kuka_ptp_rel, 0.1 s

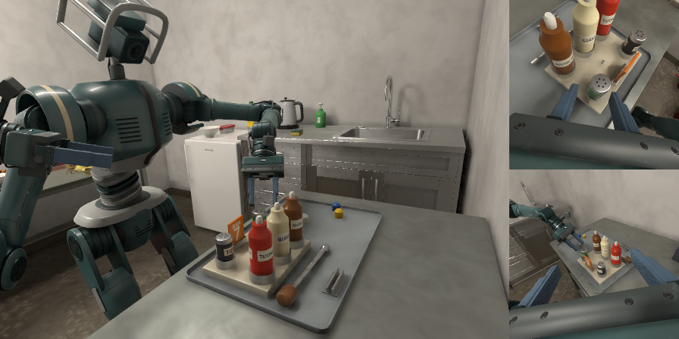R joints 11 31 41 134 -78 97 -24, 350 -266 290, 54 79 -29, 84 -54 7, 110. L joints 78 50 -89 117 -105 45 6, 458 62 104, 30 -59 -75, -89 -46 0, 49. Torso joints 414. Base. Camera 832 -538 390, -53 80 -27, 84 54 -6

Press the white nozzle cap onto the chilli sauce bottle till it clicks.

L: PTP_REL {A1 -1.16, A2 1.92, A3 0.18, A4 0.97, A5 -3.85, A6 -0.06, A7 4.64}
